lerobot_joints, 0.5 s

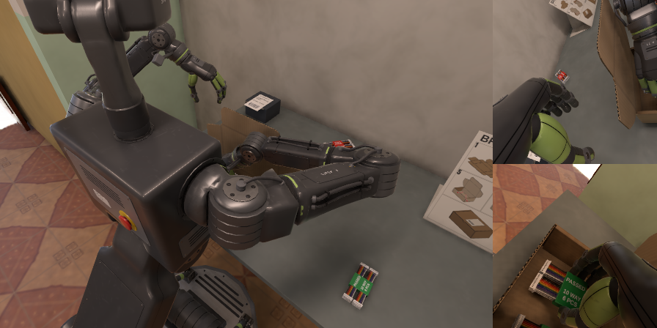R joints 81 29 -105 128 66 -44 14, 266 30 73, -4 -1 -100, 0 100 -1, 45, tips 15 15 124, 21 75 126, 4 75 125, -13 75 122, -27 72 109. L joints 50 57 -23 123 94 -86 -6, 391 194 266, 4 -8 -100, -48 87 -9, 62, tips 15 -8 125, 21 -85 126, 4 -85 125, -13 -86 122, -27 -88 109. Torso joints 396. Base. Camera -175 -403 759, 57 44 -70, 61 -79 0
{"right_j1.pos": 81.5, "right_j2.pos": 29.5, "right_j3.pos": -104.7, "right_j4.pos": 127.6, "right_j5.pos": 66.0, "right_j6.pos": -43.9, "right_j7.pos": 14.4, "right_grip.pos": 47, "right_thumb_x.pos": 14.9, "right_thumb_y.pos": 14.8, "right_thumb_z.pos": 124.0, "right_index_x.pos": 21.1, "right_index_y.pos": 75.0, "right_index_z.pos": 125.5, "right_middle_x.pos": 4.2, "right_middle_y.pos": 75.2, "right_middle_z.pos": 125.2, "right_ring_x.pos": -12.5, "right_ring_y.pos": 75.1, "right_ring_z.pos": 121.6, "right_little_x.pos": -27.0, "right_little_y.pos": 71.5, "right_little_z.pos": 109.0, "left_j1.pos": 50.1, "left_j2.pos": 57.0, "left_j3.pos": -22.7, "left_j4.pos": 123.5, "left_j5.pos": 93.7, "left_j6.pos": -85.8, "left_j7.pos": -5.8, "left_grip.pos": 64, "left_thumb_x.pos": 14.7, "left_thumb_y.pos": -8.3, "left_thumb_z.pos": 124.7, "left_index_x.pos": 20.9, "left_index_y.pos": -84.9, "left_index_z.pos": 125.5, "left_middle_x.pos": 4.2, "left_middle_y.pos": -85.1, "left_middle_z.pos": 125.4, "left_ring_x.pos": -12.6, "left_ring_y.pos": -85.8, "left_ring_z.pos": 121.7, "left_little_x.pos": -27.4, "left_little_y.pos": -88.0, "left_little_z.pos": 109.3, "t1.pos": 396.0, "forward.pos": 0.0, "left.pos": 0.0, "turn_left.pos": 0.0}

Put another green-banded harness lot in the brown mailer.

{"right_j1.pos": 76.7, "right_j2.pos": 28.4, "right_j3.pos": -108.8, "right_j4.pos": 121.2, "right_j5.pos": 62.6, "right_j6.pos": -39.3, "right_j7.pos": 10.0, "right_grip.pos": 28, "right_thumb_x.pos": 15.9, "right_thumb_y.pos": 26.8, "right_thumb_z.pos": 123.0, "right_index_x.pos": 21.1, "right_index_y.pos": 69.0, "right_index_z.pos": 124.5, "right_middle_x.pos": 4.2, "right_middle_y.pos": 72.2, "right_middle_z.pos": 124.2, "right_ring_x.pos": -12.3, "right_ring_y.pos": 72.8, "right_ring_z.pos": 121.1, "right_little_x.pos": -27.1, "right_little_y.pos": 71.4, "right_little_z.pos": 109.0, "left_j1.pos": 50.0, "left_j2.pos": 57.0, "left_j3.pos": -22.6, "left_j4.pos": 123.5, "left_j5.pos": 93.8, "left_j6.pos": -85.7, "left_j7.pos": -5.8, "left_grip.pos": 64, "left_thumb_x.pos": 14.8, "left_thumb_y.pos": -8.2, "left_thumb_z.pos": 124.7, "left_index_x.pos": 20.9, "left_index_y.pos": -85.7, "left_index_z.pos": 125.5, "left_middle_x.pos": 4.2, "left_middle_y.pos": -84.9, "left_middle_z.pos": 125.4, "left_ring_x.pos": -12.6, "left_ring_y.pos": -86.3, "left_ring_z.pos": 121.7, "left_little_x.pos": -27.5, "left_little_y.pos": -88.3, "left_little_z.pos": 109.3, "t1.pos": 396.3, "forward.pos": -0.1, "left.pos": 0.0, "turn_left.pos": 0.0}
